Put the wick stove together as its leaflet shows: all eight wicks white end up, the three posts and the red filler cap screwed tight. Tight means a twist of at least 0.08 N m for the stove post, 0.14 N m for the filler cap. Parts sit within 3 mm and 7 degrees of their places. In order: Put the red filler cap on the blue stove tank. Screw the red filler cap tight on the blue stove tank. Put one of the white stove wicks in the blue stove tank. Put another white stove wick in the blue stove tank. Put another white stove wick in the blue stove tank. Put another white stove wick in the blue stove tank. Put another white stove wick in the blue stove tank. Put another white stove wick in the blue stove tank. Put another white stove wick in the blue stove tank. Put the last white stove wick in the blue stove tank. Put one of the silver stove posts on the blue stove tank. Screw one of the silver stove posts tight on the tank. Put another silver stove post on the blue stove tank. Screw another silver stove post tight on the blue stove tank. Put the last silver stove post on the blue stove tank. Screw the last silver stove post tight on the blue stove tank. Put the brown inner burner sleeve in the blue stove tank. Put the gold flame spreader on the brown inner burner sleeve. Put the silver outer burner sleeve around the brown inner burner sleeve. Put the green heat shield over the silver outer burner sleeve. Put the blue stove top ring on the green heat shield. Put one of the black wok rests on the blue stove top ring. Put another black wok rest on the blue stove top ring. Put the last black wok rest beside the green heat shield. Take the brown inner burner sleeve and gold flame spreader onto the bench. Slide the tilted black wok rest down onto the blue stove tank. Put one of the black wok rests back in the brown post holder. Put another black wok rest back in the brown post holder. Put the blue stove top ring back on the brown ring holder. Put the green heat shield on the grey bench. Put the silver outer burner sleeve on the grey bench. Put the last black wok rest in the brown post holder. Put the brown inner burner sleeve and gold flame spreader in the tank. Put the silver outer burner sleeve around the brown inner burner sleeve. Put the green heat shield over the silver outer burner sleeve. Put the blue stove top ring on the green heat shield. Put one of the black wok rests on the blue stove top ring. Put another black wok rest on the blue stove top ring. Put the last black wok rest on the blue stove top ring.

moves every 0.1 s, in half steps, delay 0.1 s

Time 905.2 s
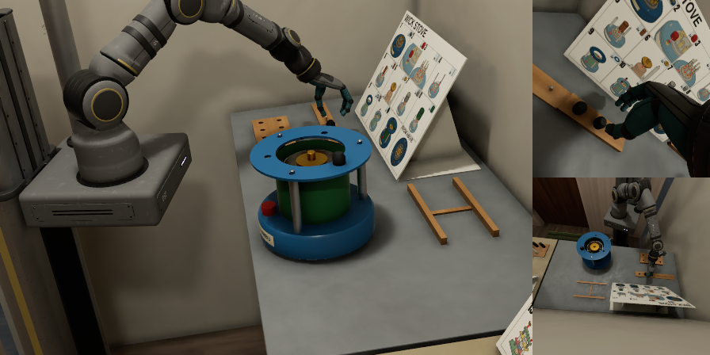C526 R527656651500600500600500504034t513516604i520563605m505563605e450568604

R500544498
R501546496
R501542496t500502500i500498500m500497500
R500534498t500504500i500496500m500495500
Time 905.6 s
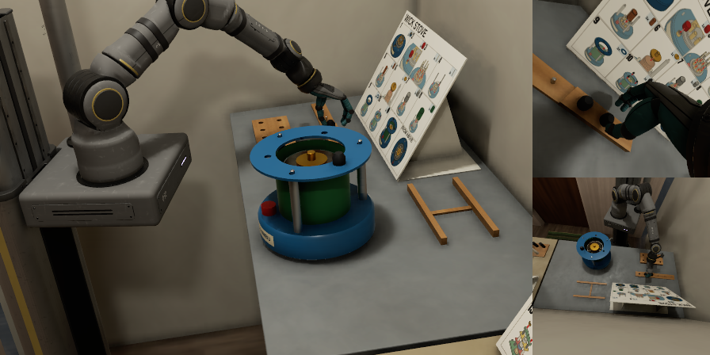C526 R527664651500600500600500504034t513516604i520563605m505563605e451572607

R500526498500500500500
Rt500504500i500496500m500495500
Rt500503500i500496500m500495500
Rt500503500i500496500m500495500
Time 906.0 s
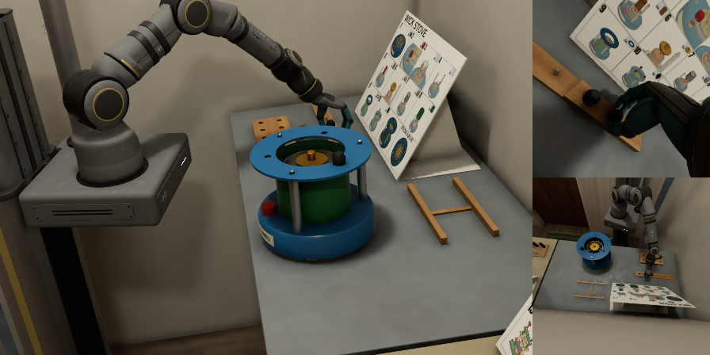C526 R527669651500600500600500504026t513520604i520559605m505558605e452575608

Rt500503500i500496500m500495500
Rt500503500i500496500m500495500
Rt500499500i500496500m500500499
Ri500496500m500501499
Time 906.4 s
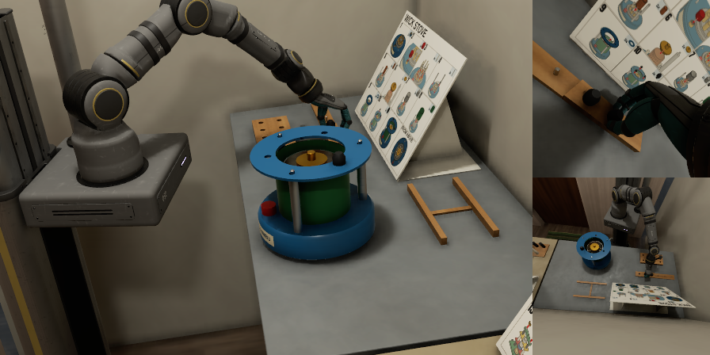C526 R527669651500600500600500504019t513522604i520554605m505554606e452575608

Rt500505499i499499500m500497499
Rt501512498i499498499m500494499
Rt501510498i499499499m500495499
Rt500509498i500497499
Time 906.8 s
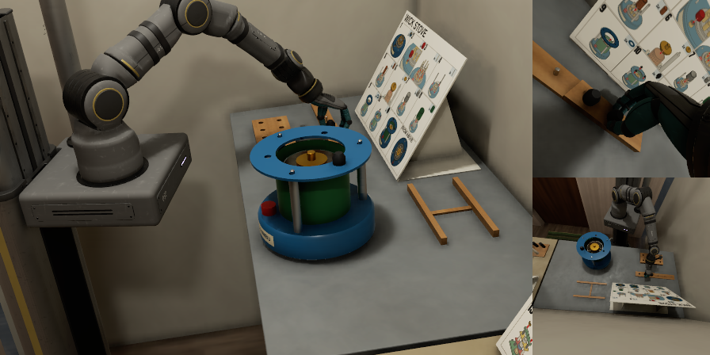C526 R527669651500600500600500504018t513522604i520553605m505553605e452575608

R502498498t500509498m500495498
R502484498
R500468498i499497499
R499450494
